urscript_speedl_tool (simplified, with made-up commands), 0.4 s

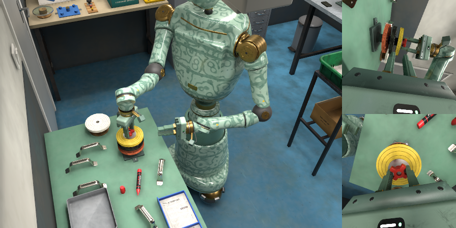R -191 1084 1018, -1 100 -1, -41 -1 -91, 35. L -50 1109 1045, -98 1 -18, -1 -100 0, 21. Base. Camera 1220, 0 69 72, 100 0 0

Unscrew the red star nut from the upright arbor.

right: speedl(in_tool([0.000, 0.000, -0.001, 0.00, 0.00, -0.21]), a=5)
right: rq_move(196)
left: speedl(in_tool([-0.001, 0.001, -0.002, 0.00, 0.00, 0.00]), a=5)
left: rq_move(205)
set_base([0.000, 0.000, 0.000])
